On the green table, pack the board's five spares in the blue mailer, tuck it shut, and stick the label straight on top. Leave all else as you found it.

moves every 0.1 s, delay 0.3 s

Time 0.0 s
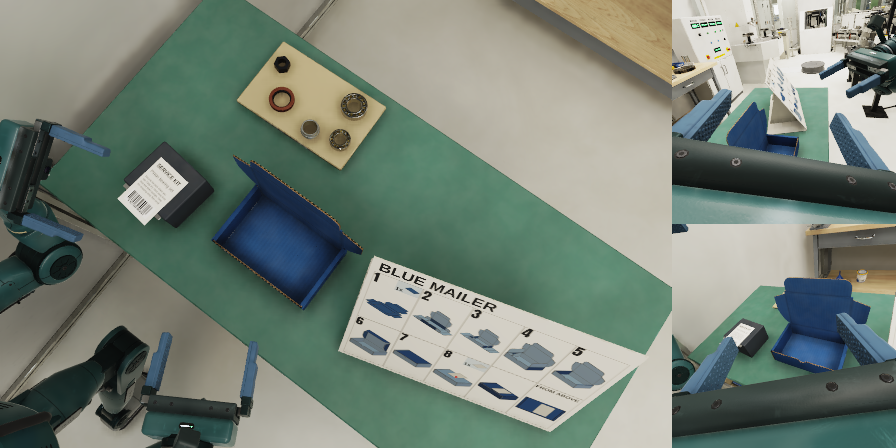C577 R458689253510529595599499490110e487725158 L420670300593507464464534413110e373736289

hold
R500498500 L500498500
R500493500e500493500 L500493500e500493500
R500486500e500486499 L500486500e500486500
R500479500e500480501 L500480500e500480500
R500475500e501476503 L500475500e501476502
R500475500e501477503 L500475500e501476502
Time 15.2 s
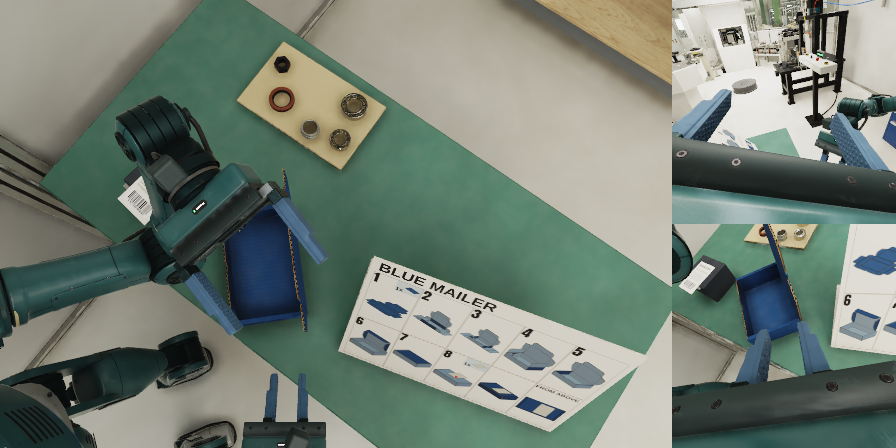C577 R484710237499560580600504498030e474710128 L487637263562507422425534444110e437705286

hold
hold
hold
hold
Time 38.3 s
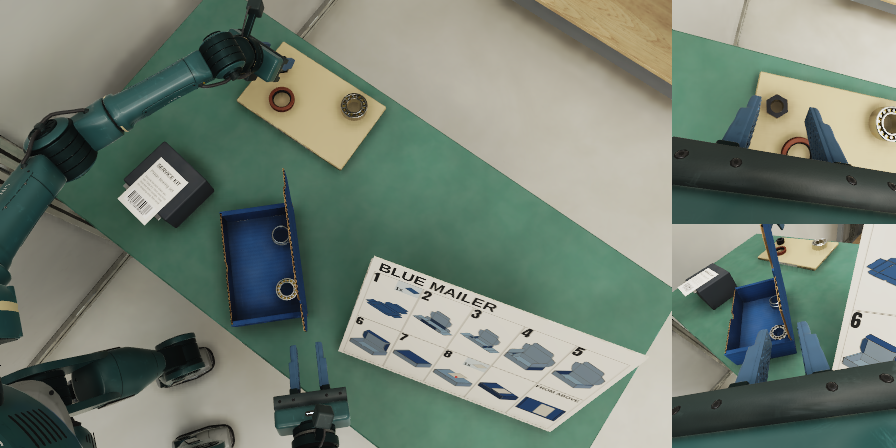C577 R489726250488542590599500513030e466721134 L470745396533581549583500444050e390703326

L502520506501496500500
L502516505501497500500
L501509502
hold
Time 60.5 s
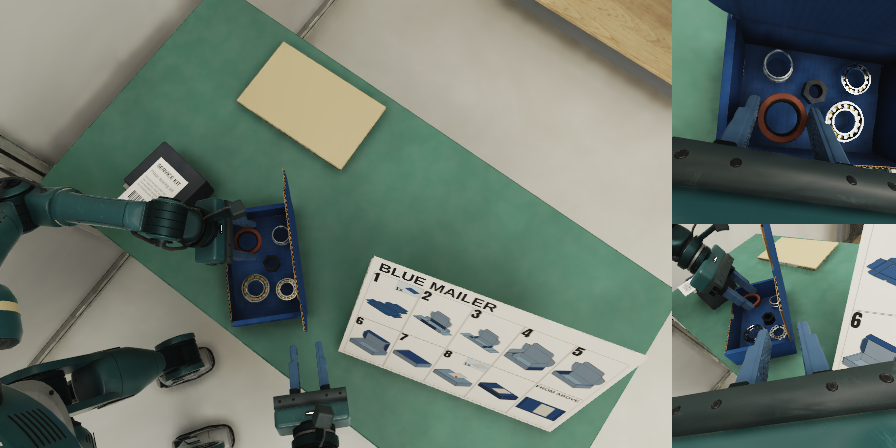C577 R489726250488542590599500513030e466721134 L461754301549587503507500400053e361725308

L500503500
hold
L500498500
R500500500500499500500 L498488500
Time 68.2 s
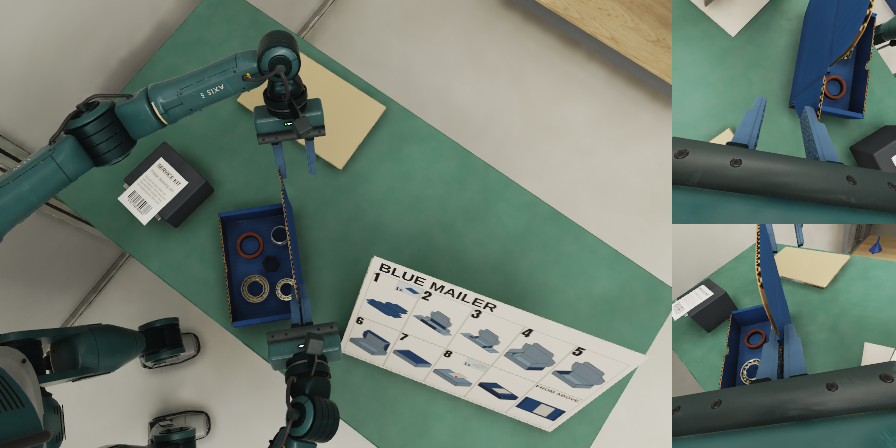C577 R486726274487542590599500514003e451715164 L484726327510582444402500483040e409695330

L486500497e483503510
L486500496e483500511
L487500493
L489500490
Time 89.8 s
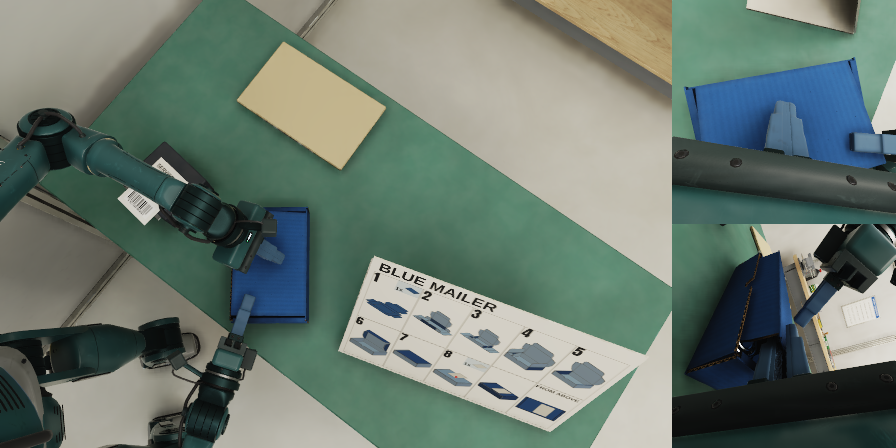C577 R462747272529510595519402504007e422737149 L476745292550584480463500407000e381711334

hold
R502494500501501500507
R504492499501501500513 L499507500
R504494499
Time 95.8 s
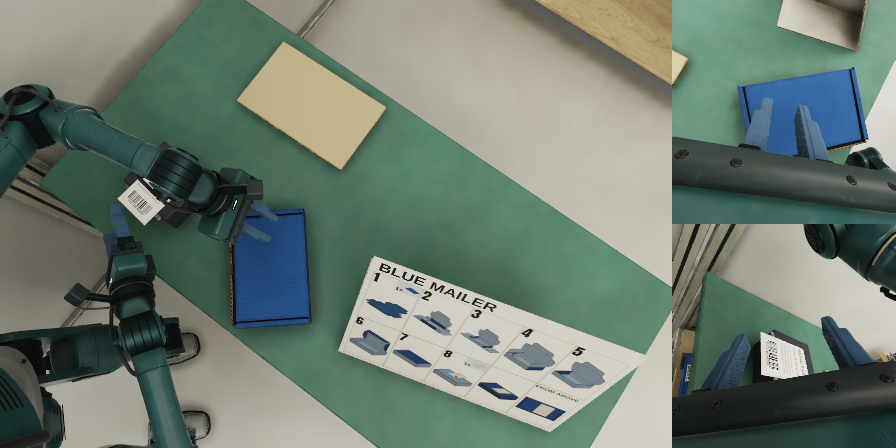C577 R404728304460526588539418541080e448714183 L473727302552584484471500404026e378702340

R498509500509498492460e499500501
R498512500511498491465
R497513500513498490500
R497514501513498489500
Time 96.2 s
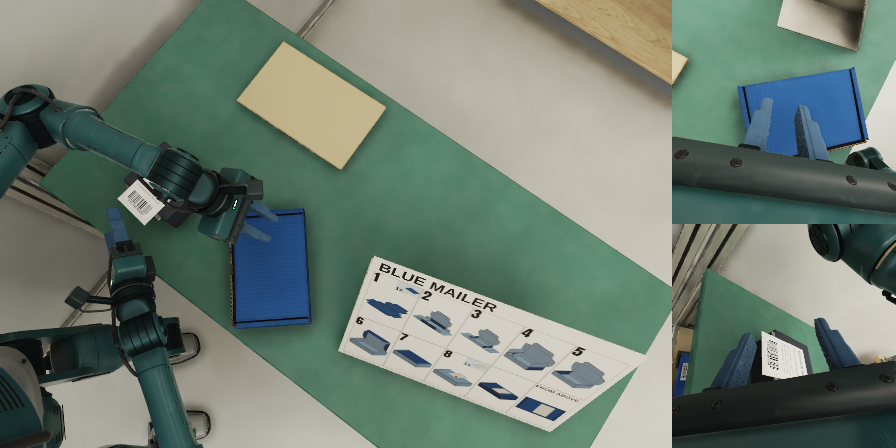C577 R403729303460523589535414538061e450709184 L473727302552584484471500404026e378702340

R497514500513498488500
R497513500513498489500e493509502
R496512499513498489500
R497512500511498491500
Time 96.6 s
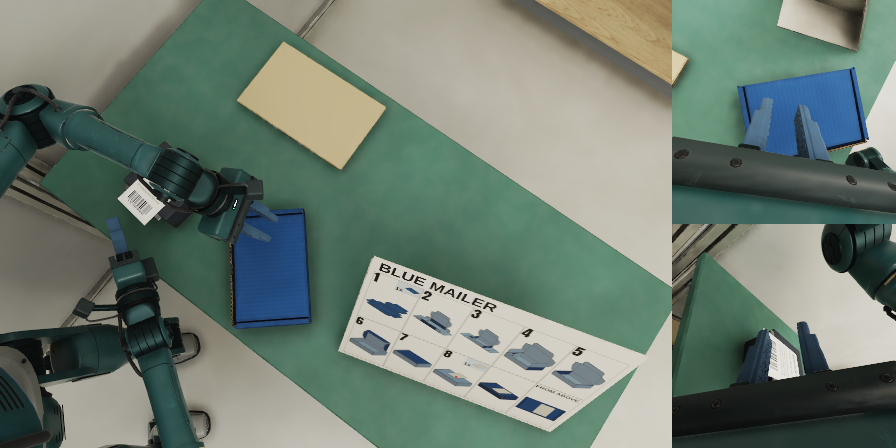C577 R402735304460513591520405522026e450708186 L473727302552584484471500404026e378702340

R499516501506499495500
R501519504502500498500
R505513509
R508506514
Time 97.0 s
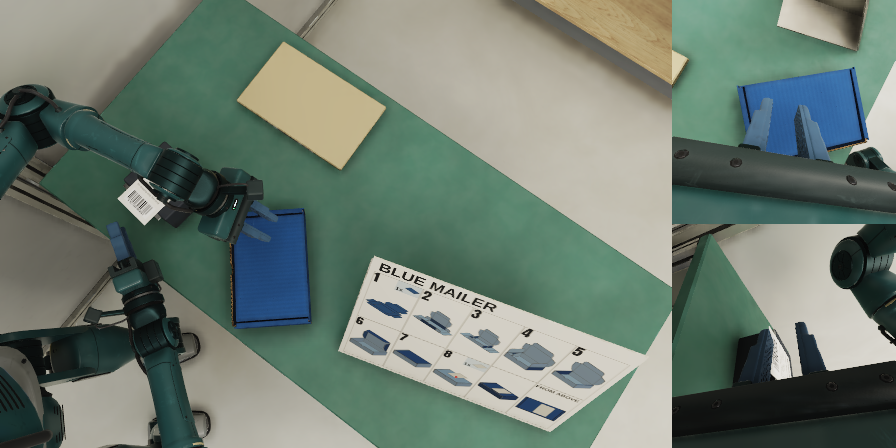C577 R401740303458502591504400504026e447712188 L473727302552584484471500404026e378702340

R509502515
R508501514
R505500508
hold
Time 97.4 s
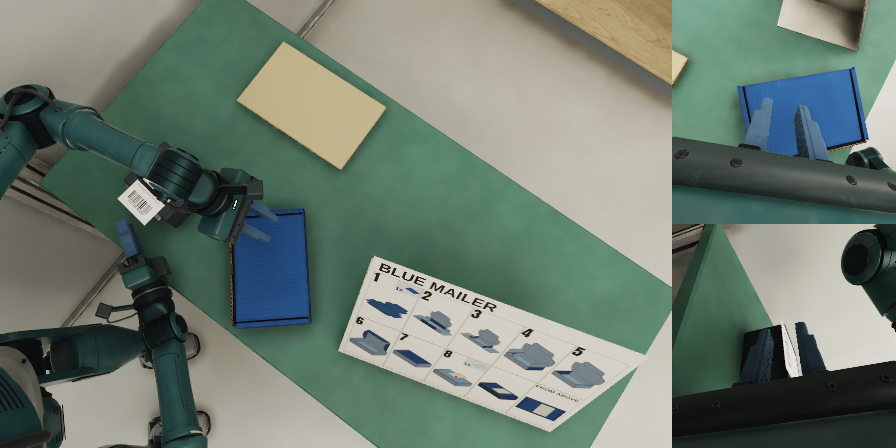C577 R403746307458501591502400502026e444711193 L473727302552584484471500404026e378702340

R501500500500500500500
R500500500500500500474
R500500500
hold
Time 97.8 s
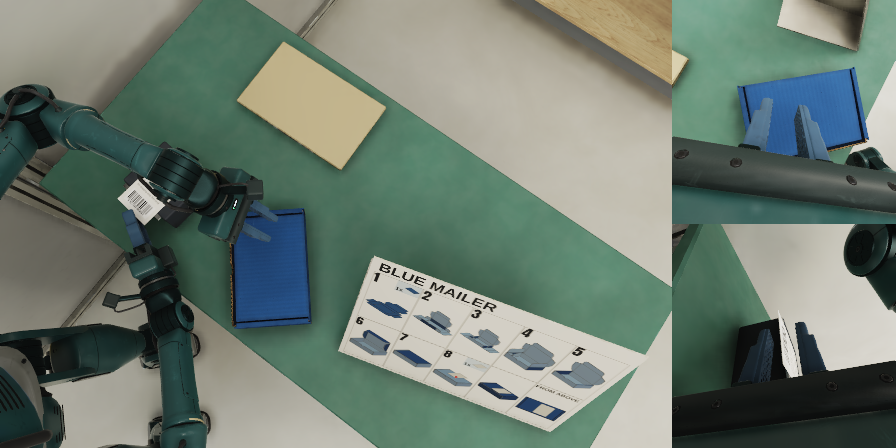C577 R405746311458501591502400503026e444709197 L473727302552584484471500404026e378702340

hold
hold
hold
R500499500
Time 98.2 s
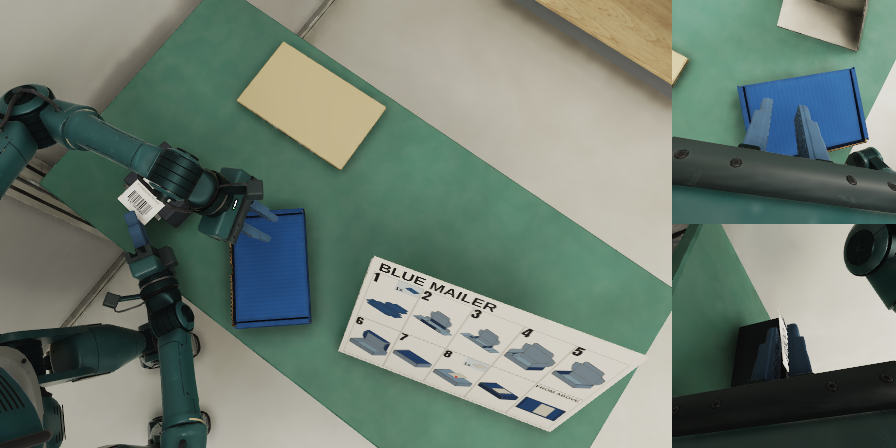C577 R405746311458501591502400503005e444709197 L473727302552584484471500404026e378702340

R498495498
R496490496
R496485494
R499482494
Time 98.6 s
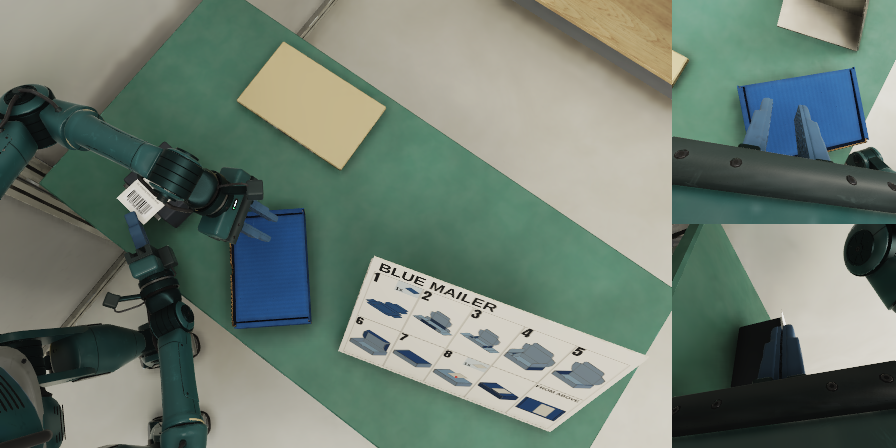C577 R405746311458501591502400503000e444709197 L473727302552584484471500404026e378702340

R508479491500503502500
R519478487500507504500
R531479482499510506500
R538481480499512507500
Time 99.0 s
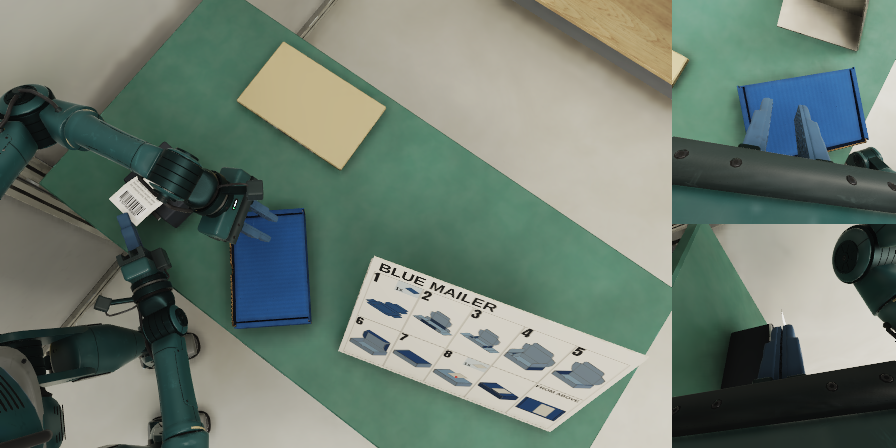C577 R404740309458501591502400503000e446709193 L473727302552584484471500404026e378702340

R543484480498514508500
R545488481498515508500
R546493482498515508500
R545498483497515508500
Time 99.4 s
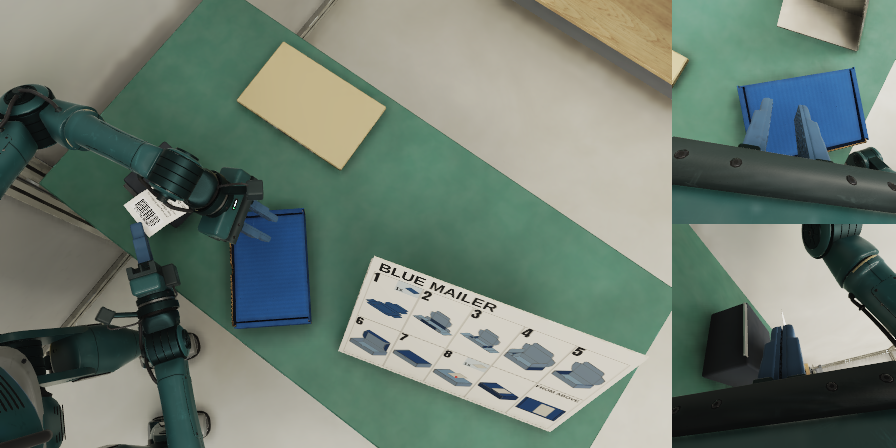C577 R414732303469500595509400503000e449714178 L473727302552584484471500404026e378702340

R544502484496515508500
R543505485496515508500
R542506486496515508500e469520496
R539507487495514507500
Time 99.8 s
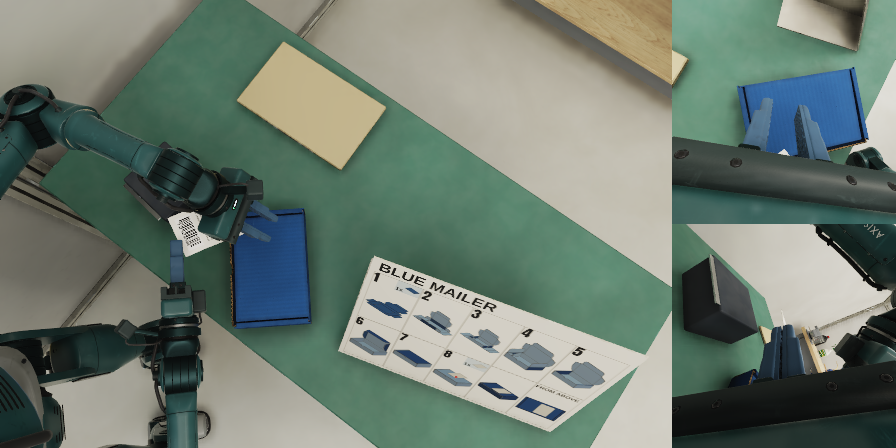C577 R435727293493502600523403504000e439727163 L473727302552584484471500404026e378702340

R533506489495512506500
R527506491496510506500
R520504493497508504500
R514504495498506503500
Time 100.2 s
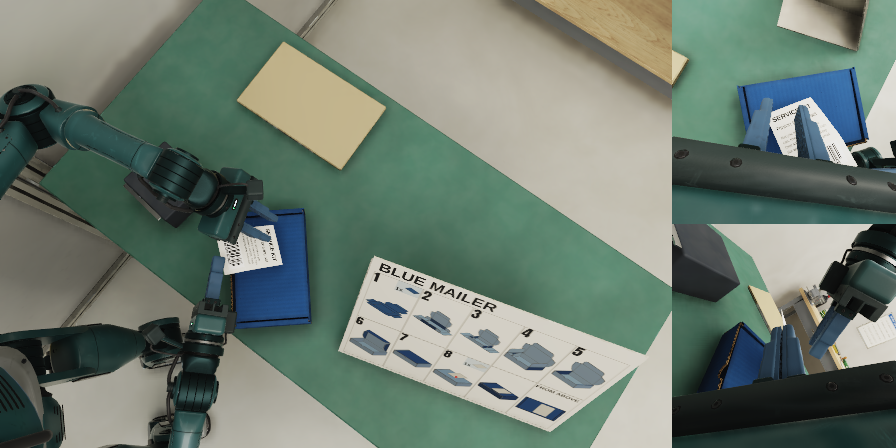C577 R453730287514509599535406504000e426736161 L473727302552584484471500404026e378702340

R507502498
hold
R500499500
R500499500
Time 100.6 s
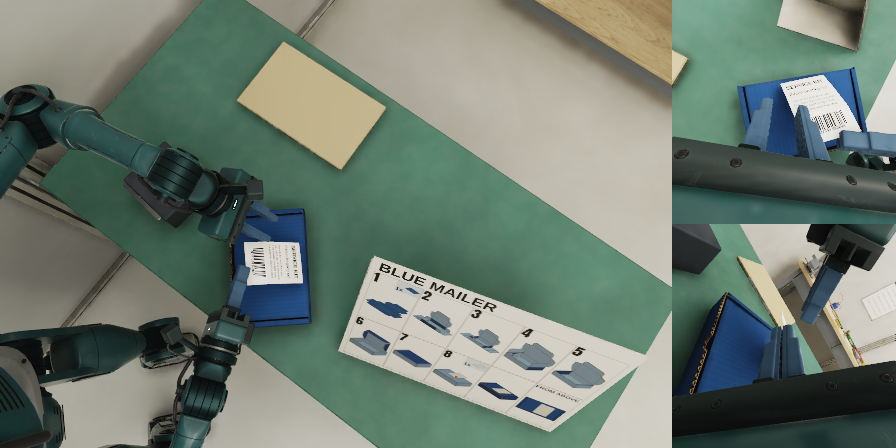C577 R462732283524515596542409504000e420739163 L473727302552584484471500404026e378702340

hold
hold
R496501496500502500500
R490503489500504500500
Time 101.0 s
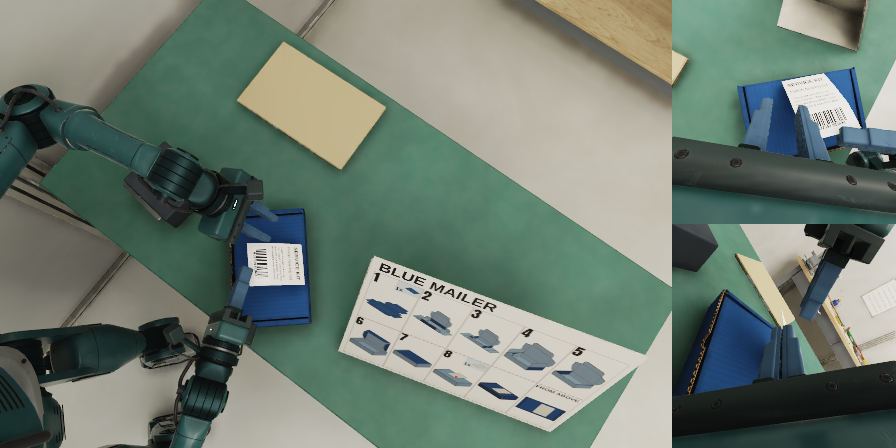C577 R463732283525516596542409504000e420739163 L473727302552584484471500404026e378702340

R489510489500504500500
R494518494
R496521499
R495520500
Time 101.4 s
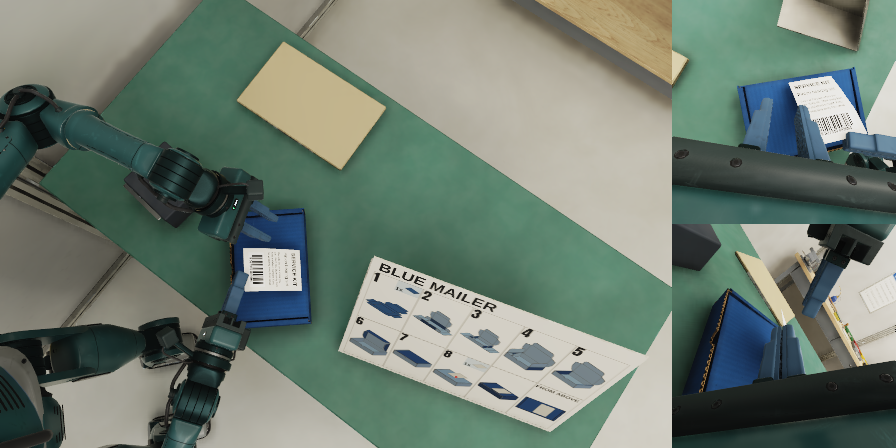C577 R460733280528516595542409502000e415741162 L473727302552584484471500404026e378702340

R495518500
R497516499500500500514
R498511499500500500509
hold
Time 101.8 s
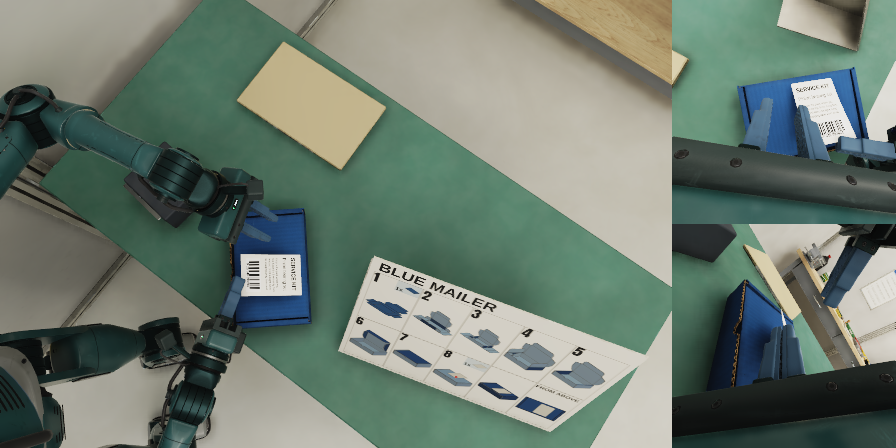C577 R458742279529516594542409502000e411742160 L473727302552584484471500404026e378702340

hold
hold
R494498500
R485494499e478505503
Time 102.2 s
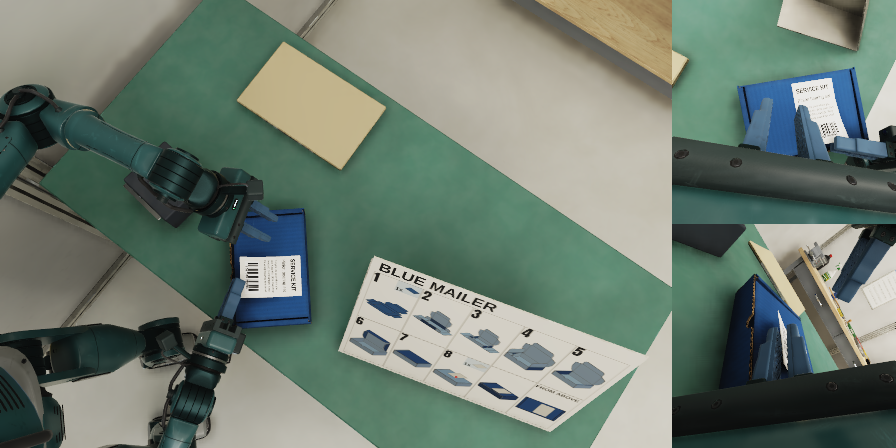C577 R457745279529516594542409502008e411742159 L473727302552584484471500404026e378702340

R481487496e472506503
R485479491500500500540e477504499
R491472485500500500540 L503504495
R497466478500500500540 L508511488
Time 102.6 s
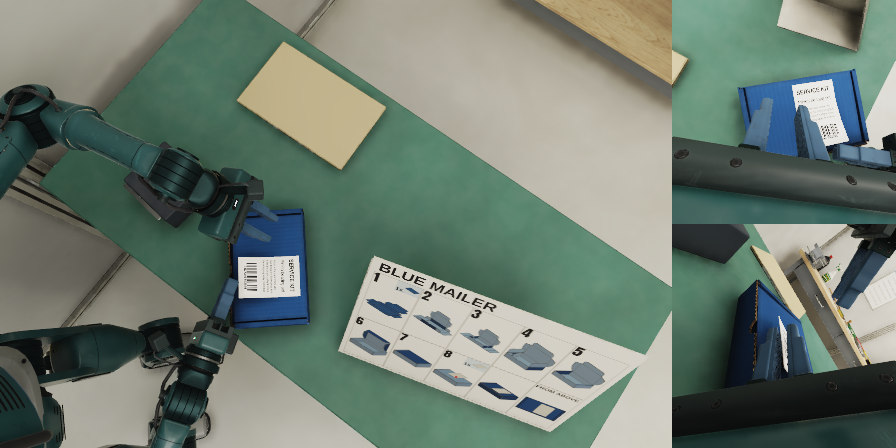C577 R453744279529516594542409502008e407743159 L473727302552584484471500404026e378702340

R503464470500500500537 L512518480
R509466464 L515522475
R511470464 L516523473
R510475469 L516523474
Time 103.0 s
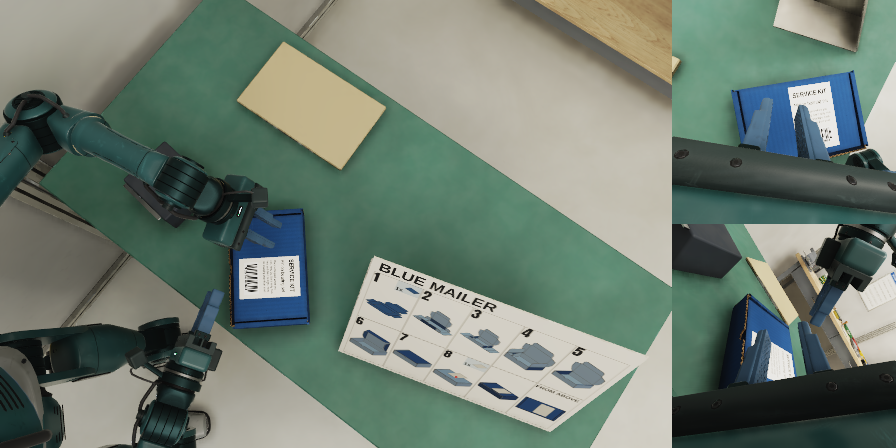C577 R450731271529516594542409502036e400744157 L475730299552584484471500404026e380704339

R508480475 L513521479
R506485481 L509519484
R504490489 L505518490500499500500
R502496496 L502517495
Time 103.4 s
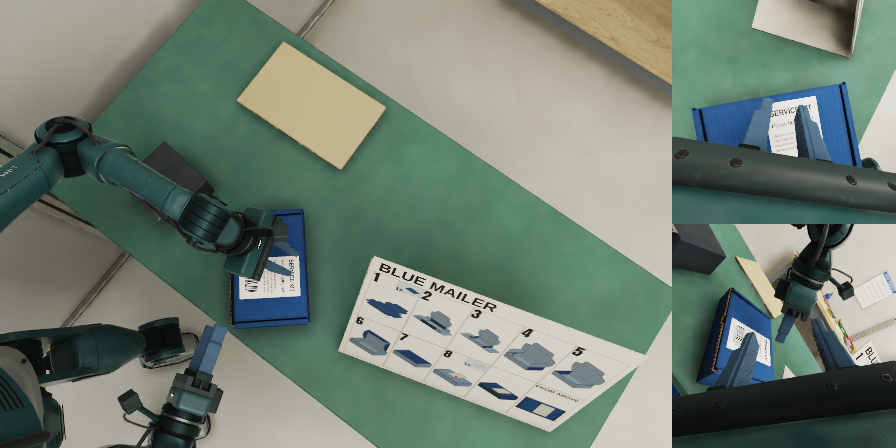C577 R454719257529516594542409502059e404743147 L482741288552584484471500404026e388712331

L501514499
L500511500
L500506500
hold
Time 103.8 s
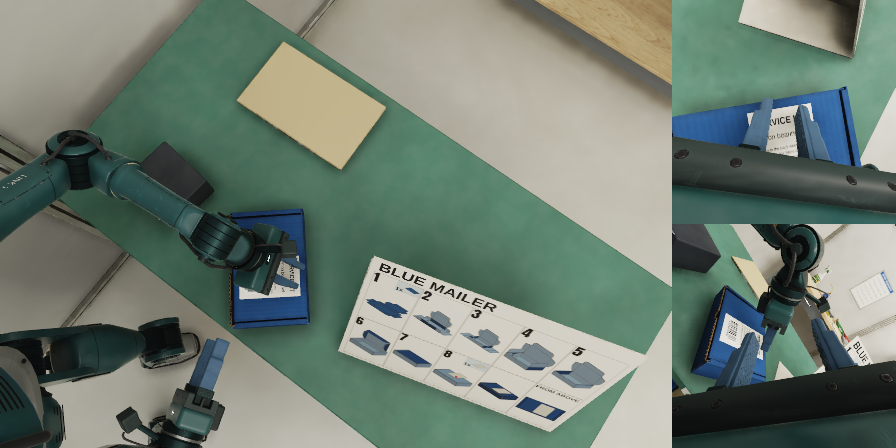C577 R455715252529516594542409502059e407741142 L484748284552584485472500404026e390717327

L498500500
L496494500
L488491499
L476493498
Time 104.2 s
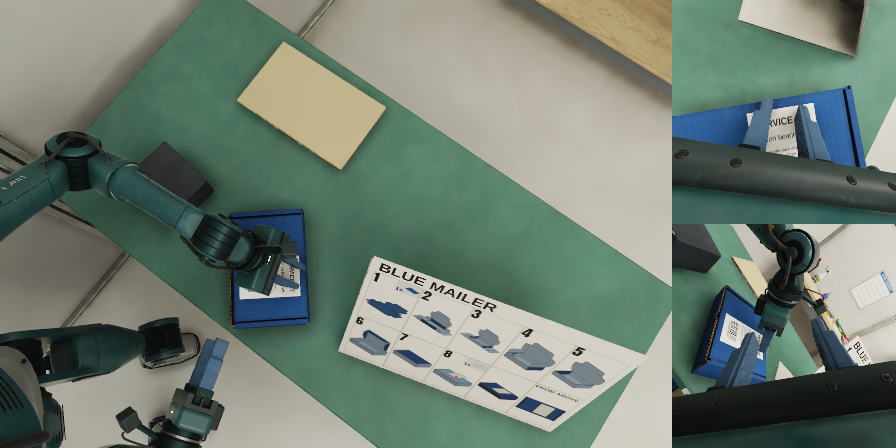C577 R455715252529516594542409502059e407741142 L484749284553584485472500404026e390717327

L474503498
L485511499
L495512499
hold
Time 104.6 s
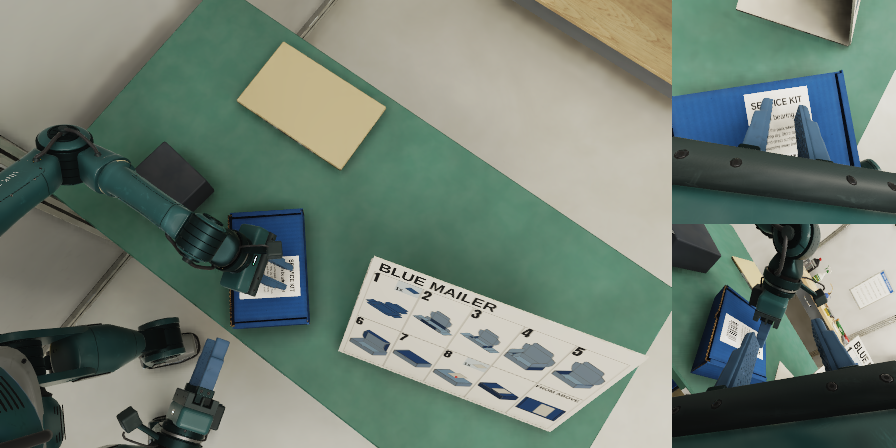C577 R455715252529516594542409502059e407741142 L477747284552584485472500404026e386716329

L498500500
L496494500
L487491499
L475493498
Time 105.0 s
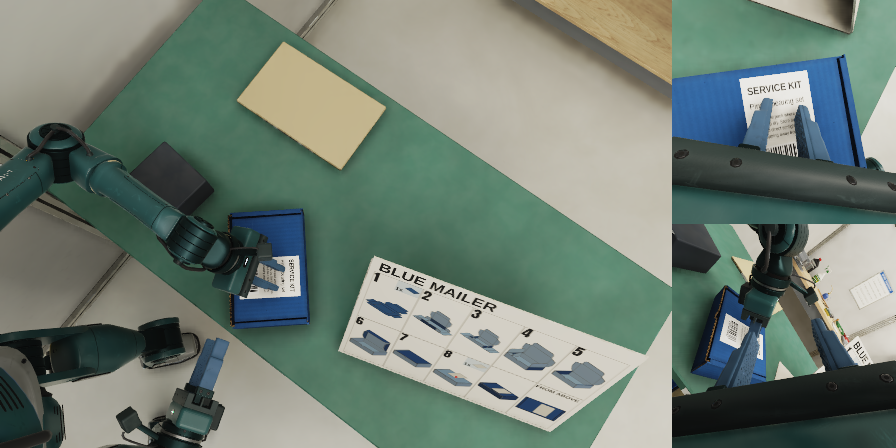C577 R455715252529516594542409502059e407741142 L474750283553584485472501404026e382716330

L475502498
L486511499
L495512499
L498507500
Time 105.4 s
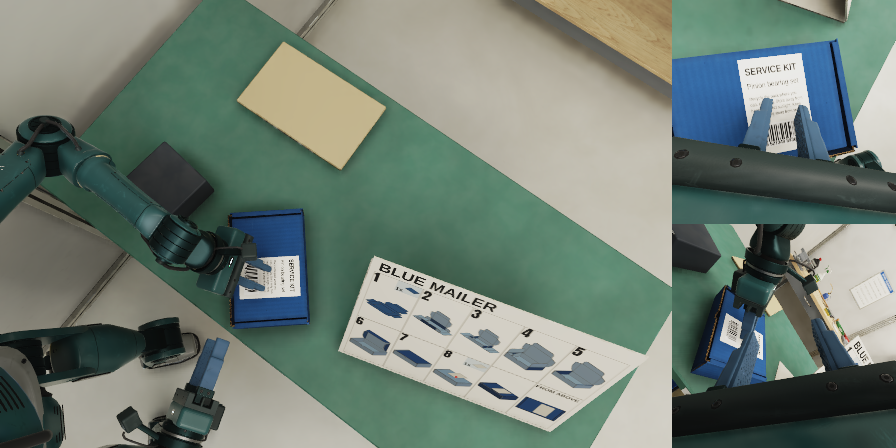C577 R455715252529516594542409502059e407741142 L467747283552584485472500404026e378714332

L499496500
L499483501500500501540
L501469509500500500540
L499464520500500500540
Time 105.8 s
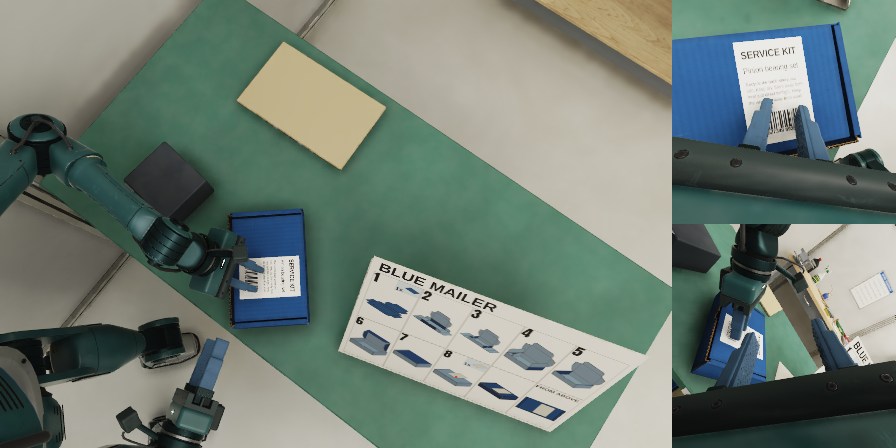C577 R455715252529516594542409502059e407741142 L465750283553584485471501404026e375714333

L498462529500500500533
L498463535
L498465535
L498470531
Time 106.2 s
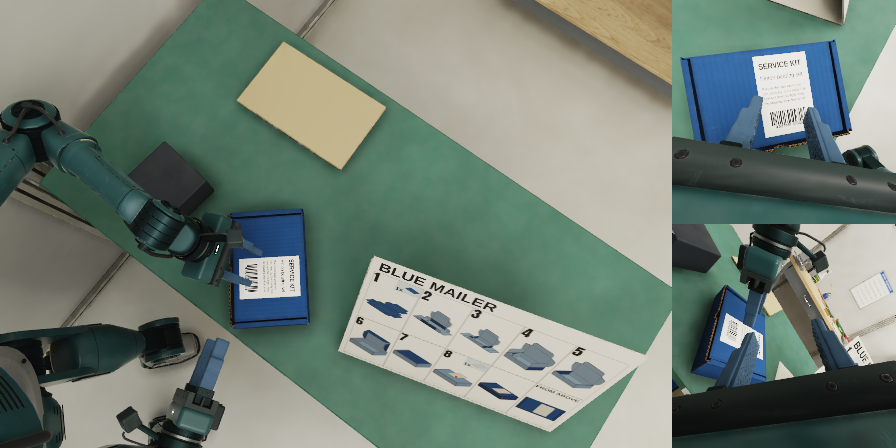C577 R455715252529516594542409502059e407741142 L464737288552584485472500404051e375709337

L499476525
L499483519
L499490511
L500496505
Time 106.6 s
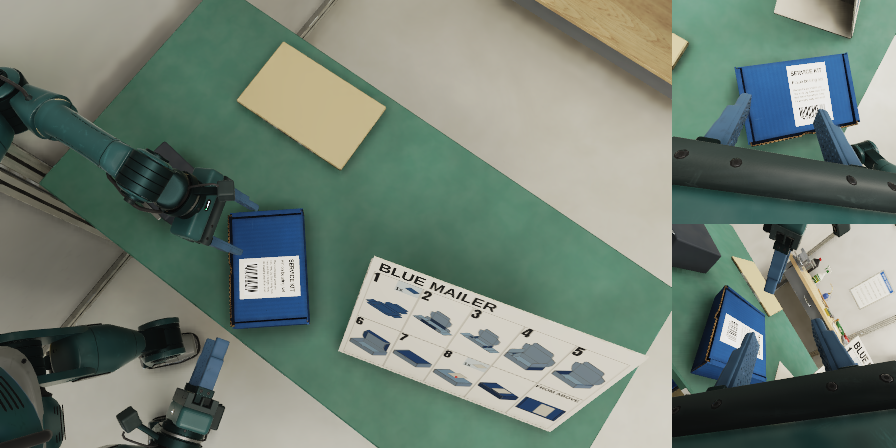C577 R455715252529516594542409502059e407741142 L463722302552584485472500404071e370696344

hold
hold
hold
hold
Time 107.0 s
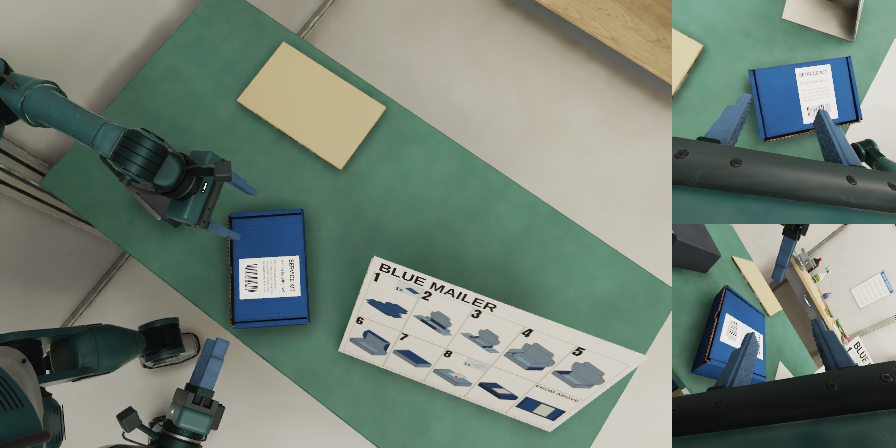C577 R455715252529516594542409502059e407741142 L463719306552584485472500404071e368691346

hold
hold
hold
hold
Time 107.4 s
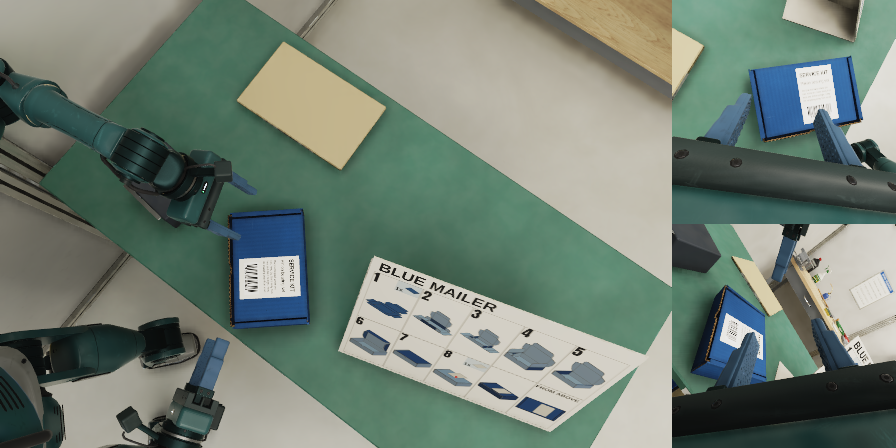C577 R455715252529516594542409502059e407741142 L463719306552584485472500404071e368691346

hold
hold
hold
hold
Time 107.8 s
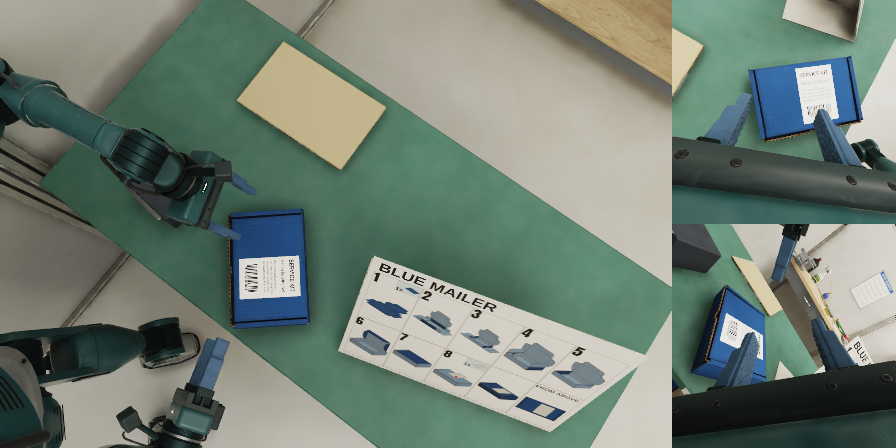C577 R455715252529516594542409502059e407741142 L463719306552584485472500404071e368691346

done
